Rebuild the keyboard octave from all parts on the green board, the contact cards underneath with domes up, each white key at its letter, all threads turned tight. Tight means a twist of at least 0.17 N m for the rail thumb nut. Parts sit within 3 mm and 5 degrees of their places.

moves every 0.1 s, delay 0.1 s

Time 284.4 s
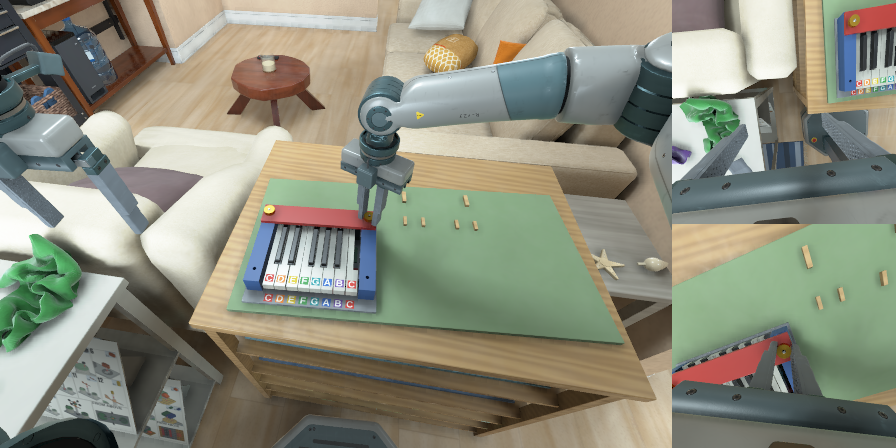C550 R516632360500600500576500435023e592541329 L406593324500600500600500491128e338541276

R500499499500581500500
R499499499500580500500e494493501
R499499499500573500500
R499499499500564500500
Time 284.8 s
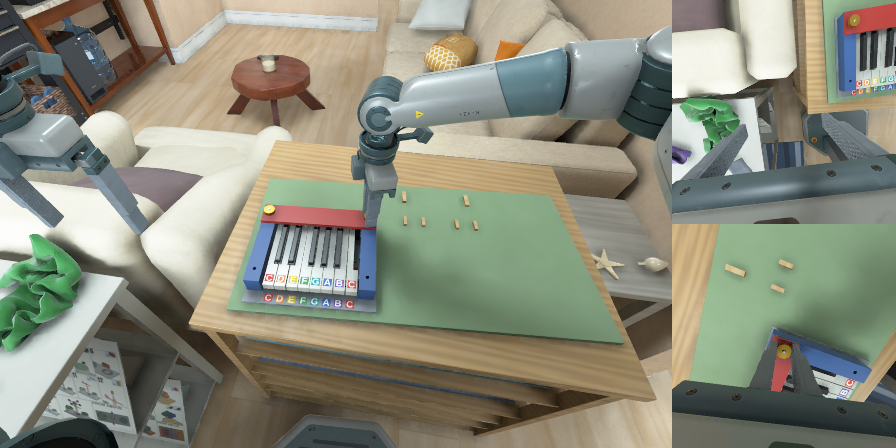C550 R516631360500600500502500400023e591539329 L406593324500600500600500491128e338541276

R499499499501545500500
hold
hold
hold
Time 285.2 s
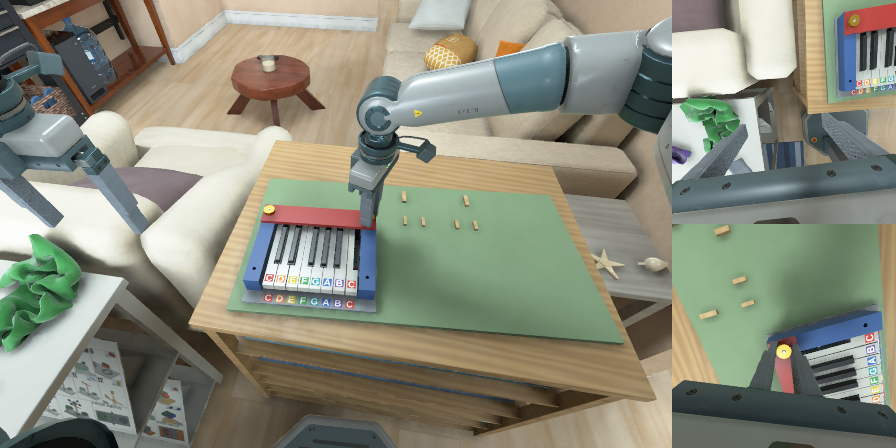C550 R516632360501600500448500414023e590537329 L406593324500600500600500491128e337541276

hold
hold
R500499499500514501500
R500499500500527501500
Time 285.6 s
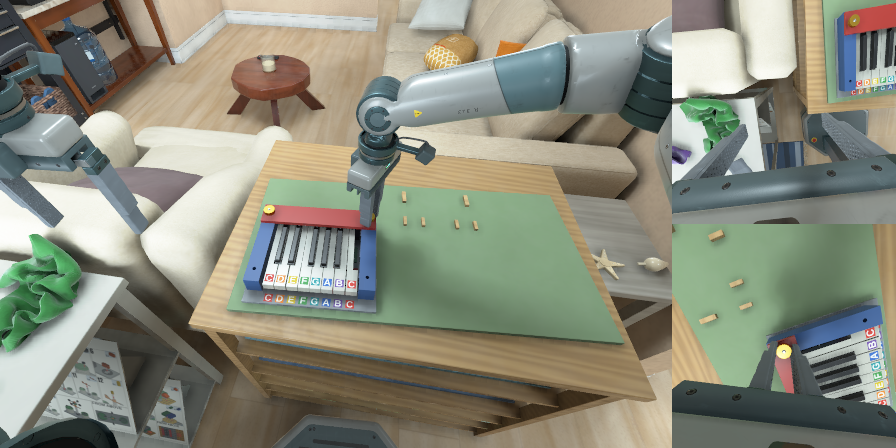C550 R516632360501600500445501416023e590537329 L406593324500600500600500491128e337541276

R500499500501539501500
R500499500501543501500
R500499500501545501500e497495500
R500499500500546501500
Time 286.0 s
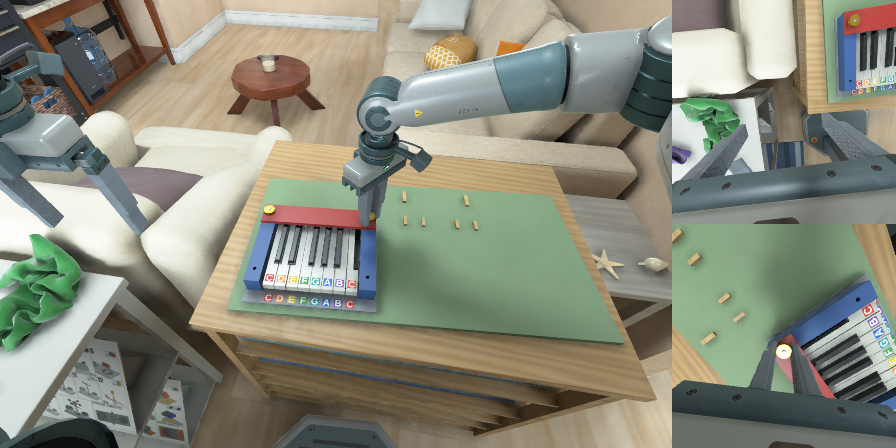C550 R516632360501600500422500438023e590537329 L406593324500600500600500491128e338541276

R500499499500547500500
R501499498500546500500
R500499498500546500500
R500499498500546500500
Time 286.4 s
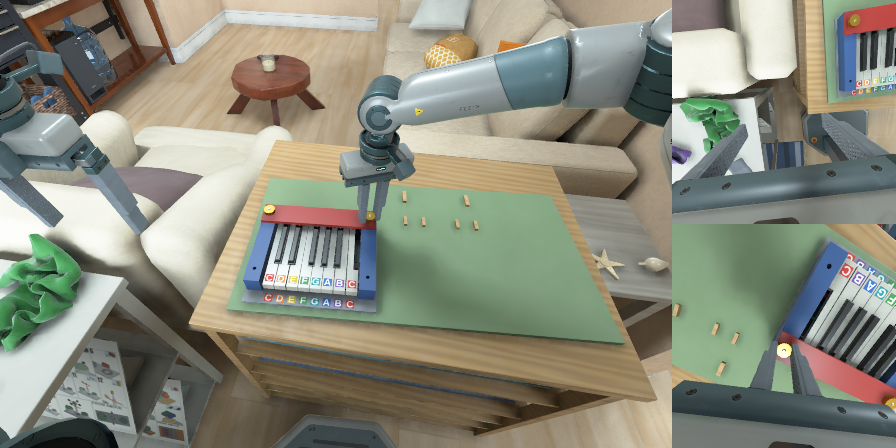C550 R516631360500600500402500481022e589535329 L406592324500600500600500491128e338541276

R500499498500547500500
R500499498500547500500e496493500
R500499499500548500500
R500499499500545501500
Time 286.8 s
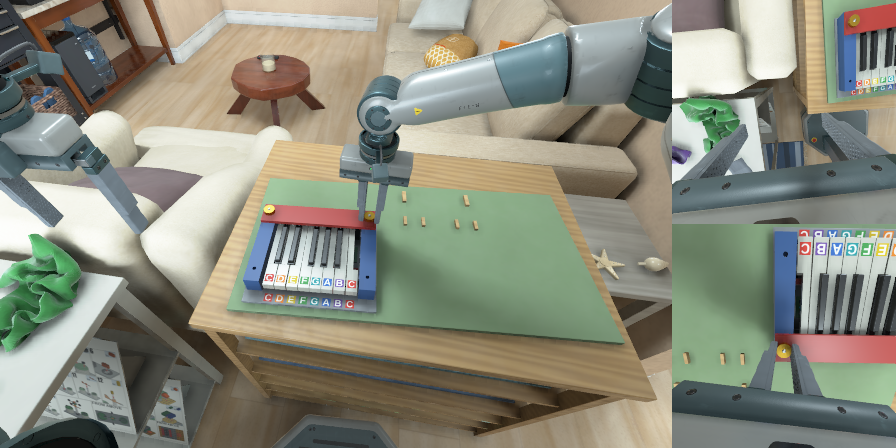C550 R516631360500600500404500528023e589533329 L406592324500600500600500491128e338541276

R500499499500534500500
hold
R500499499501509500500
hold
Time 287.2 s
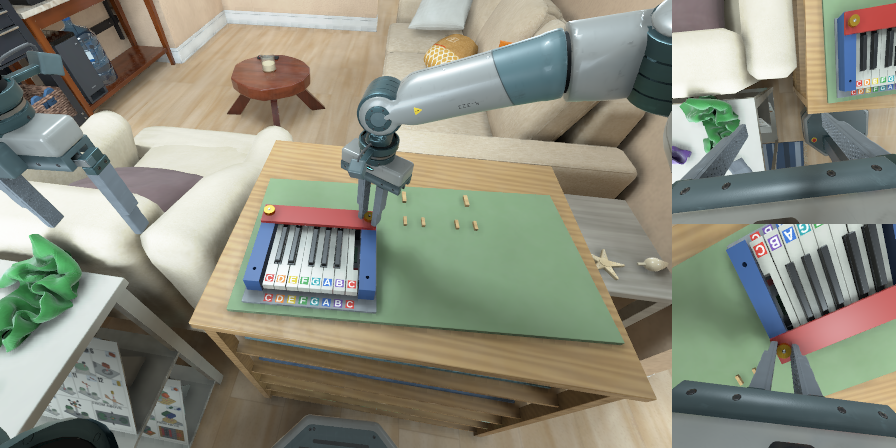C550 R516632360500600500422500563023e588532329 L406593324500600500600500491128e338541276

hold
hold
hold
R500499500500508501500
R501499500500516501500
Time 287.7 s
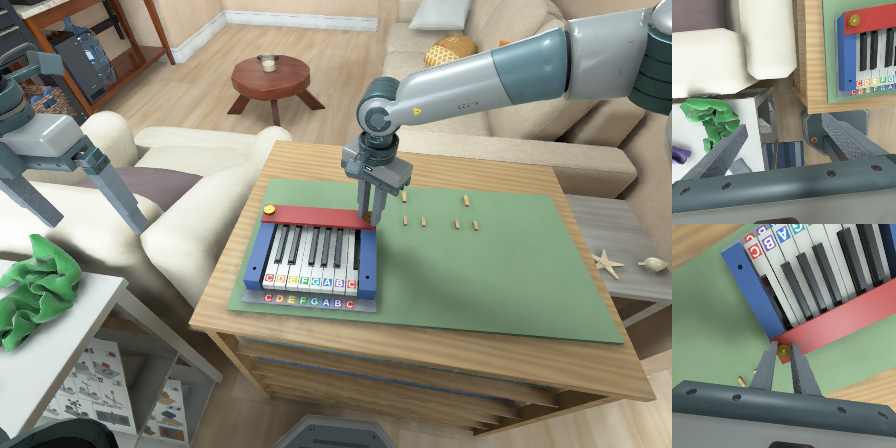C550 R516632360501600500424500565023e588531329 L406593324500600500600500491128e338541276

R501499500500524501500
R501499499500526500500
R500499499500520500500
hold
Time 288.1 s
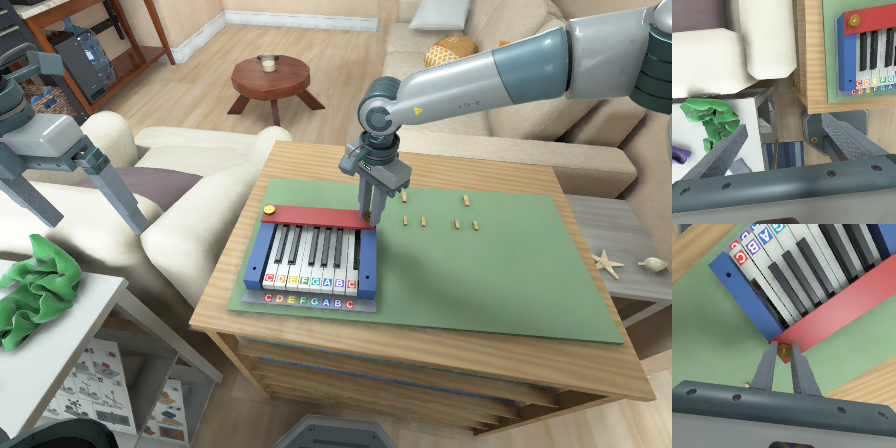C550 R516632360500600500437500578022e588531329 L406593324500600500600500491128e338541276

hold
hold
hold
hold
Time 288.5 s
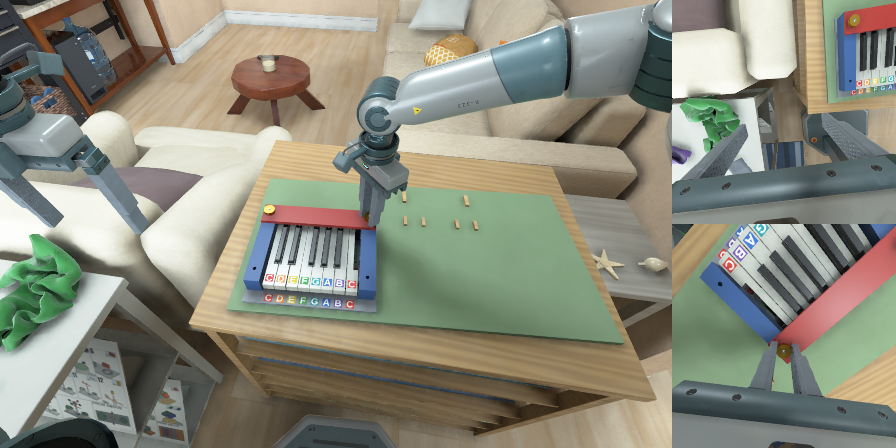C550 R516632360501600500446500584023e587531329 L406593324500600500600500491128e338541276

R500499499500509500500
R501499499500518501500
R501499499501525501500
R501499499501527501500e496495500
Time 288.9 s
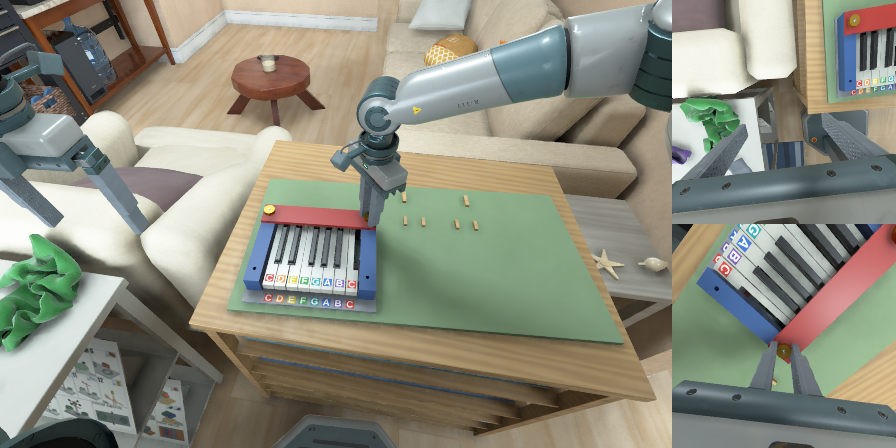C550 R516632360500600500454500589023e587531329 L406593324500600500600500491128e338541276

R501499499500521500500
hold
hold
hold
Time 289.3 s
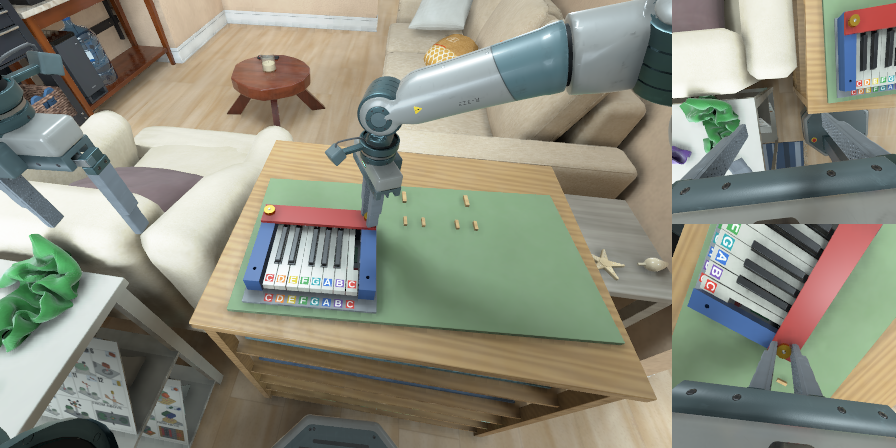C550 R516632360500600500473500596023e587529328 L406593324500600500600500491128e338541276

hold
hold
R501499499501501500527
hold
hold
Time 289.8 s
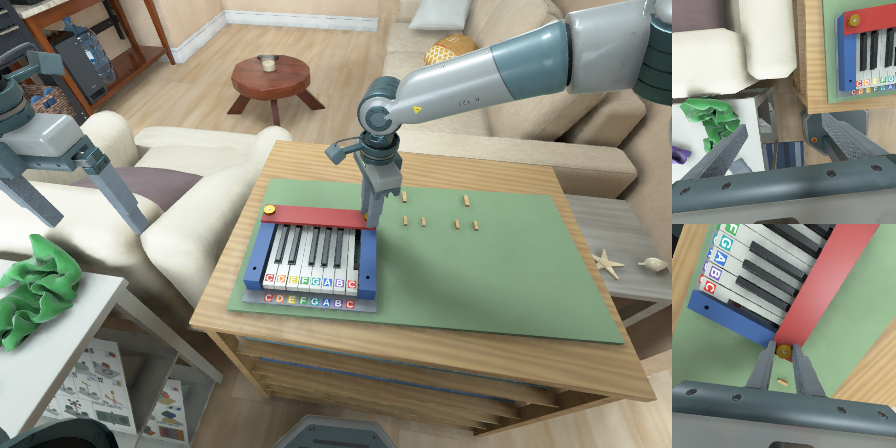C550 R516632360500600500474500596044e587529328 L406593324500600500600500491128e338541276

R501499499500500500500
R501496499
R501492499
R501485499
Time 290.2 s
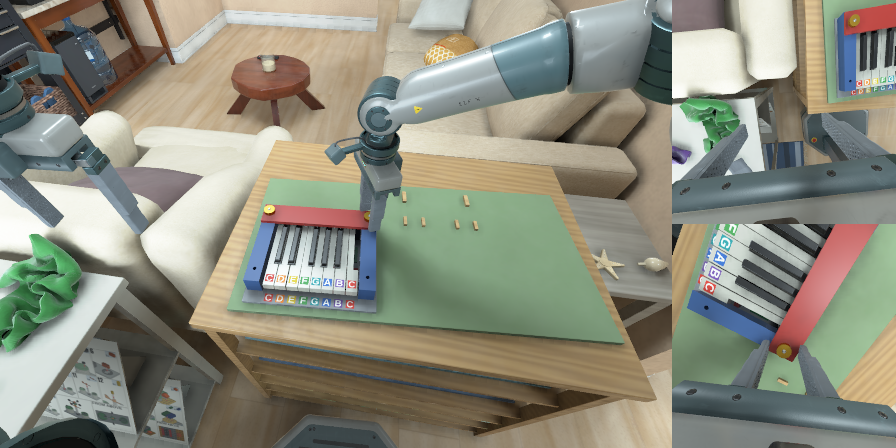C550 R516631360500600500474500597050e587528328 L406593324500600500600500491128e338541276

R501477497
R504471492
R508468484
R514463474
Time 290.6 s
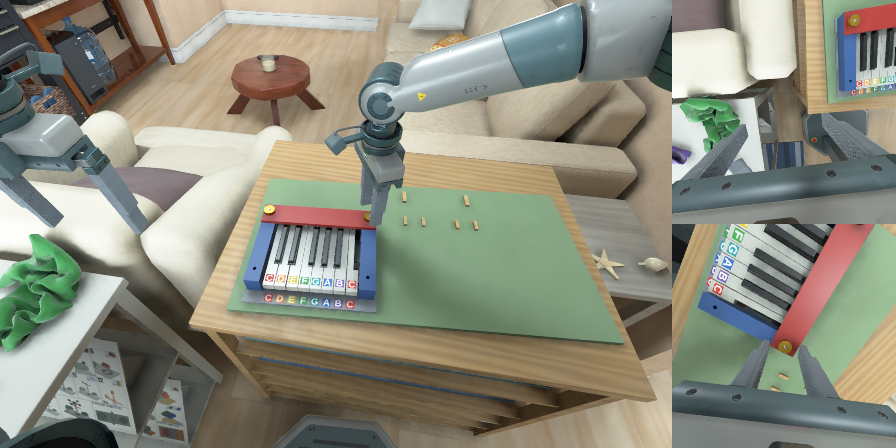C550 R516625359500600500474500597050e588525327 L406593324500600500600500491128e338541276

R519458463
R523452455
R526449450
R526449450
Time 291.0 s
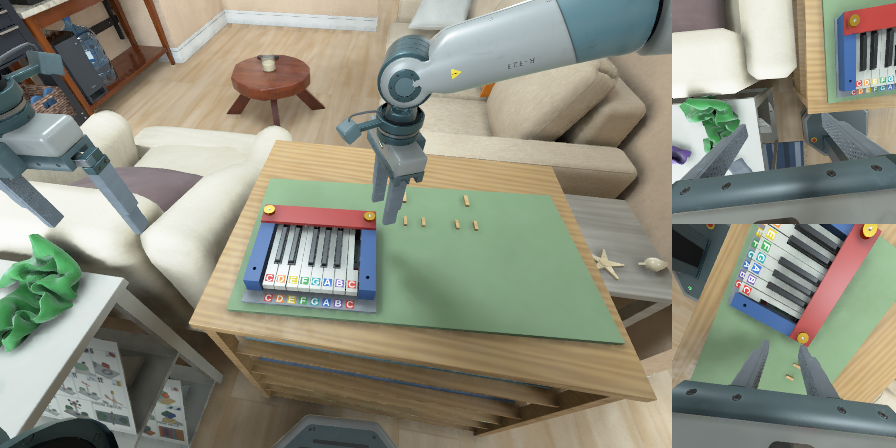C550 R522612349500600501474499597050e595516321 L406593324500600500600500491128e338541276

R526451451
R522458458e526471470
R517468467
R512478478
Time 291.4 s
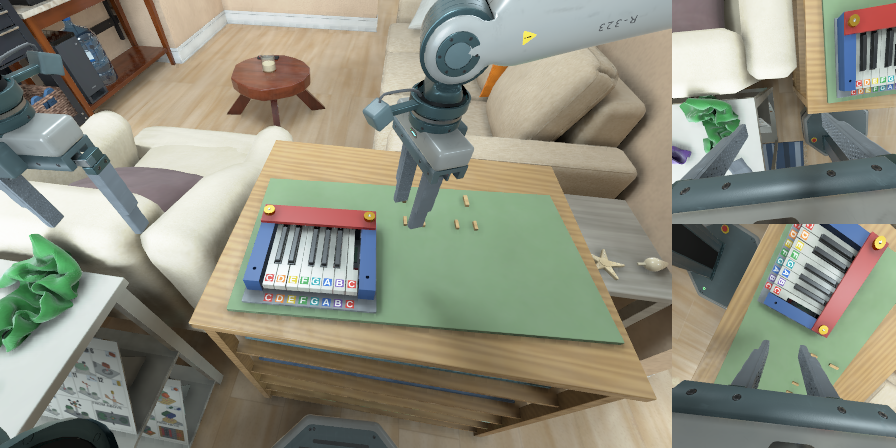C550 R529598335500600501474499597050e605506312 L406593324500600500600500491128e338541276

hold
hold
hold
R501499498
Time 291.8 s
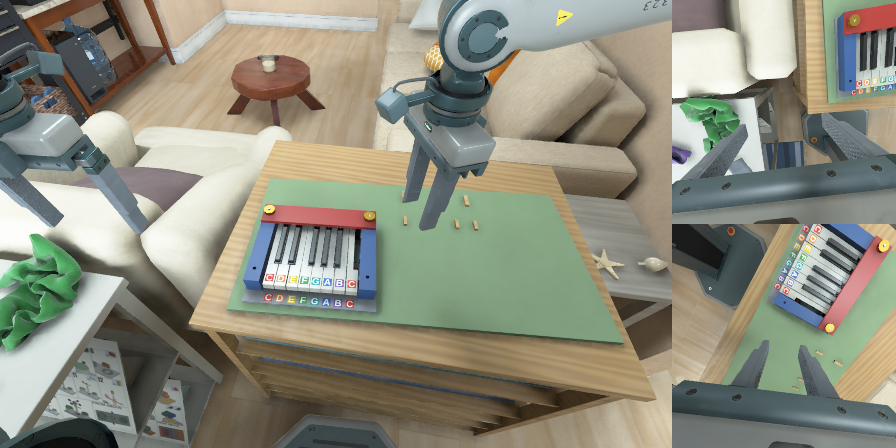C550 R531594331500600501474499597050e608502307 L406593324500600500600500491128e338541276

hold
hold
hold
hold
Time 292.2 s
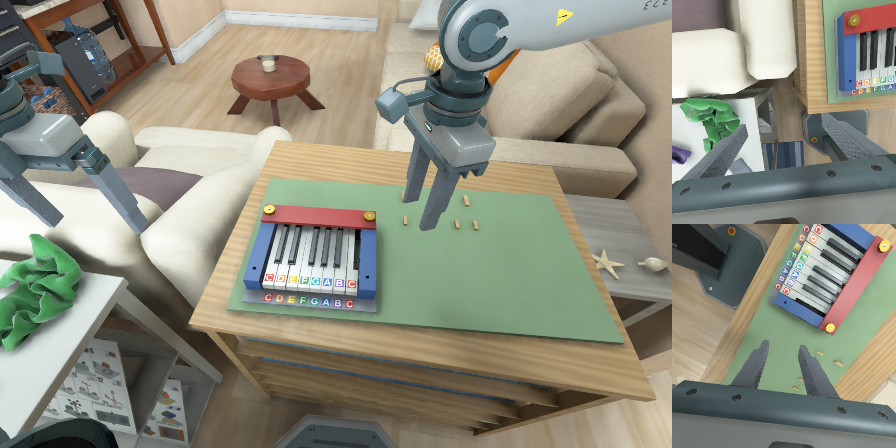C550 R531594331500600500474500597050e608502307 L406593324500600500600500491128e338541276

hold
hold
hold
hold
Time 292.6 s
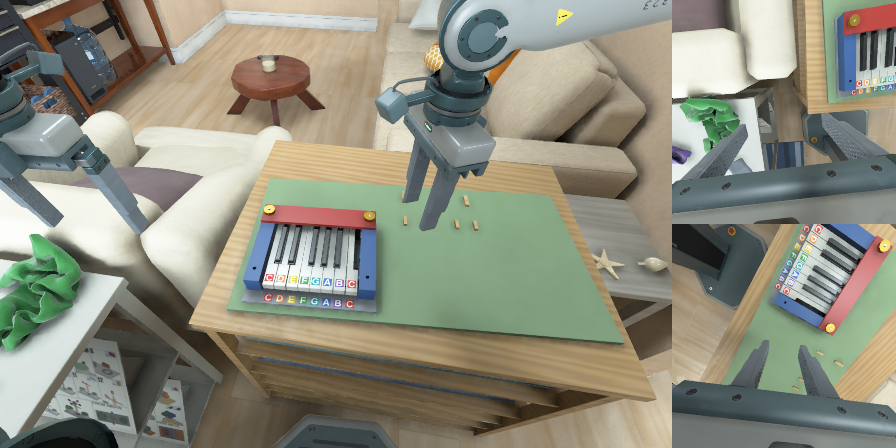C550 R531594331500600500474500597050e608502307 L406593324500600500600500491128e338541276

done
